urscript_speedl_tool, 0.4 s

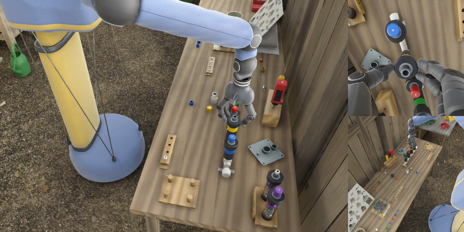R 242 835 834, 1 100 0, -84 1 55, 48, tips 0 -37 177, 15 34 179, -15 33 178. Base. Camera 1019, 0 70 71, 100 0 0

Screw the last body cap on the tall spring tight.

speedl(in_tool([0.001, 0.000, 0.001, 0.01, 0.01, 1.48]), a=5)
rq_move(181)
set_thumb([0.000, 0.002, 0.000])
set_index([0.000, -0.005, -0.002])
set_middle([0.000, -0.012, 0.000])
set_base([0.000, 0.000, 0.000])
